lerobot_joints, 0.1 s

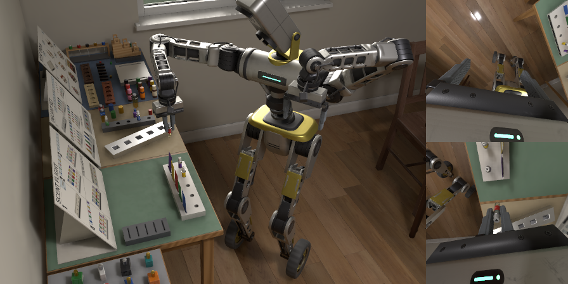R joints 102 76 -102 122 -88 88 -12, 353 -315 969, -1 0 -100, 84 -54 0, 15. L joints -16 137 44 111 138 -90 45, 337 221 1190, 0 0 -100, 0 -100 0, 110. Torso joints 418. Base. Camera 1532 627 2015, -68 -43 -60, -53 85 0
{"right_j1.pos": 102.0, "right_j2.pos": 76.2, "right_j3.pos": -102.0, "right_j4.pos": 122.3, "right_j5.pos": -87.6, "right_j6.pos": 88.4, "right_j7.pos": -11.7, "right_grip.pos": 14, "left_j1.pos": -15.8, "left_j2.pos": 136.6, "left_j3.pos": 43.6, "left_j4.pos": 110.6, "left_j5.pos": 138.1, "left_j6.pos": -89.8, "left_j7.pos": 45.4, "left_grip.pos": 100, "t1.pos": 418.1, "forward.pos": 0.0, "left.pos": 0.0, "turn_left.pos": 0.0}

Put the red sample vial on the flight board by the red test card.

{"right_j1.pos": 102.2, "right_j2.pos": 64.7, "right_j3.pos": -103.0, "right_j4.pos": 117.3, "right_j5.pos": -86.0, "right_j6.pos": 86.2, "right_j7.pos": -12.0, "right_grip.pos": 0, "left_j1.pos": -15.8, "left_j2.pos": 136.6, "left_j3.pos": 43.7, "left_j4.pos": 110.5, "left_j5.pos": 138.2, "left_j6.pos": -89.9, "left_j7.pos": 45.4, "left_grip.pos": 100, "t1.pos": 417.8, "forward.pos": 0.0, "left.pos": 0.0, "turn_left.pos": 0.0}
